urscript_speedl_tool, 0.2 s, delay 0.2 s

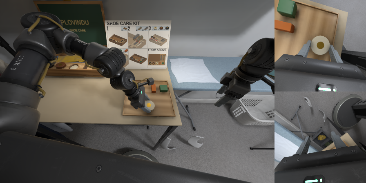R 362 358 247, 0 100 0, -56 0 -83, 70. L 55 449 263, 53 85 -2, -3 0 -100, 60. Base. Head 10 52. Camera 1379, 0 79 62, 100 0 0

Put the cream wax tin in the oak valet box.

speedl(in_tool([0.000, 0.000, 0.000, 0.00, 0.00, 0.00]), a=5) # right
rq_move(92) # right
speedl(in_tool([0.024, -0.015, -0.085, 0.01, 0.00, -0.04]), a=5) # left
rq_move(140) # left
set_base([0.000, 0.000, 0.00])
set_head([0.00, 0.00])
